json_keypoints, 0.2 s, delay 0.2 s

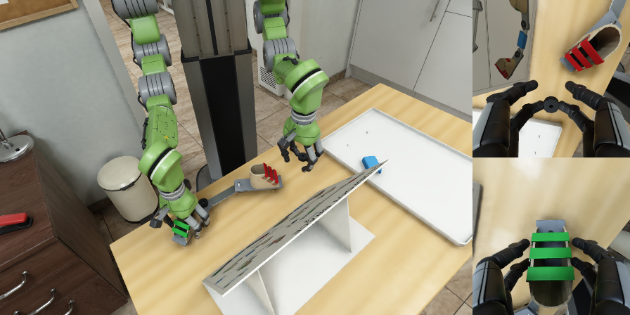R 559 -141 36, 0 1 -100, -55 -83 -1, 67, tips 18 -41 147, 18 41 147, -18 41 147, -18 -41 147. L 449 195 111, 0 0 -100, -76 -65 0, 42, tips 18 29 147, 18 -29 147, -18 -18 145, -18 19 145. Base. Camera 988 15 713, -69 0 -72, 11 99 -10
{"right": {"points": [559.2, -141.4, 156.0, 583.1, -104.6, 36.2, 535.3, -176.7, 35.8], "thumb": [18.2, -41.4, 146.7], "index": [18.4, 41.2, 146.7], "middle": [-18.4, 40.7, 146.6], "ring": [-18.4, -40.8, 146.6]}, "left": {"points": [449.4, 194.7, 230.7, 425.8, 175.1, 110.6, 473.1, 215.4, 110.8], "thumb": [18.5, 29.2, 146.7], "index": [18.4, -29.0, 146.7], "middle": [-18.4, -18.2, 144.7], "ring": [-18.4, 18.5, 144.9]}, "base": [0.0, 0.0, 0.000]}

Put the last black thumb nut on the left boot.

{"right": {"points": [559.1, -141.4, 155.8, 583.0, -104.5, 36.0, 535.3, -176.6, 35.5], "thumb": [18.8, -41.7, 146.1], "index": [18.4, 41.5, 146.7], "middle": [-18.4, 40.7, 146.8], "ring": [-18.4, -40.8, 146.9]}, "left": {"points": [449.7, 88.8, 229.8, 427.7, 66.6, 109.8, 472.5, 110.6, 109.9], "thumb": [18.5, 29.3, 146.7], "index": [18.4, -29.2, 146.7], "middle": [-18.4, 0.0, 137.2], "ring": [-18.4, 0.2, 137.4]}}
